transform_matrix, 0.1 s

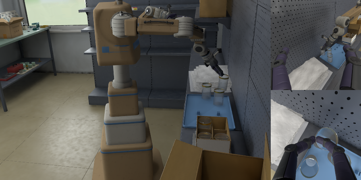R 584 -116 155, 59 13 -80, 22 -98 0, 0, tips 0 -7 145, 0 6 146. L 420 206 425, 54 -83 -13, -84 -53 -11, 126, tips 0 75 146, 0 -74 147. Base. Camera 30 -1646 723, 3 92 -38, 100 -5 -5
right matrix: 0.779 0.222 0.586 0.584 0.177 -0.975 0.133 -0.116 0.601 0.000 -0.799 0.155; gripper: 0.000; thumb: 0.000 -0.007 0.145; index: 0.000 0.006 0.146
left matrix: -0.017 -0.842 0.539 0.420 -0.168 -0.529 -0.832 0.206 0.986 -0.105 -0.132 0.425; gripper: 0.126; thumb: 0.000 0.075 0.146; index: 0.000 -0.074 0.147
base: 0.000 0.000 0.000

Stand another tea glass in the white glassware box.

right matrix: 0.786 0.200 0.584 0.579 0.165 -0.980 0.114 -0.130 0.595 0.007 -0.804 0.202; thumb: 0.000 0.014 0.133; index: 0.000 -0.024 0.126
left matrix: -0.017 -0.842 0.540 0.420 -0.169 -0.530 -0.831 0.206 0.985 -0.106 -0.133 0.425
